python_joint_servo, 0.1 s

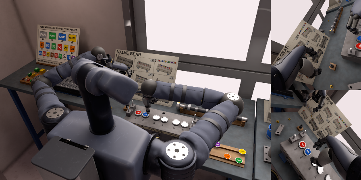R joints 90 23 -84 122 58 -86 76, 438 30 157, 0 0 -100, 92 39 0, 33, tips 15 23 125, 24 71 126, 7 71 125, -10 40 64, -21 39 58. L joints 87 59 -72 104 88 -68 5, 555 229 201, 0 0 -100, -78 63 0, 40, tips 14 -19 124, 24 -75 125, 6 -74 125, -10 -40 66, -21 -39 60. Torso joints 620. Base. Camera -323 -330 874, 71 39 -58, 43 -90 -8
right.servo_j([1.571, 0.394, -1.459, 2.137, 1.004, -1.507, 1.332])
right.gripper.move(0.033)
right.move_thumb(0.015, 0.023, 0.125)
right.move_index(0.024, 0.071, 0.126)
right.move_middle(0.007, 0.071, 0.125)
right.move_ring(-0.010, 0.040, 0.064)
right.move_little(-0.021, 0.039, 0.058)
left.servo_j([1.515, 1.036, -1.259, 1.809, 1.544, -1.195, 0.094])
left.gripper.move(0.040)
left.move_thumb(0.014, -0.019, 0.124)
left.move_index(0.024, -0.075, 0.125)
left.move_middle(0.006, -0.074, 0.125)
left.move_ring(-0.010, -0.040, 0.066)
left.move_little(-0.021, -0.039, 0.060)
torso.move(0.620)
base.move(0.000, 0.000, 0.000)

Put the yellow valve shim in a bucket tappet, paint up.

right.servo_j([1.611, 0.527, -1.406, 2.204, 1.090, -1.518, 1.287])
right.move_ring(-0.010, 0.040, 0.065)
right.move_little(-0.021, 0.039, 0.059)
left.servo_j([1.512, 1.034, -1.255, 1.808, 1.542, -1.198, 0.095])
left.move_thumb(0.015, -0.020, 0.124)
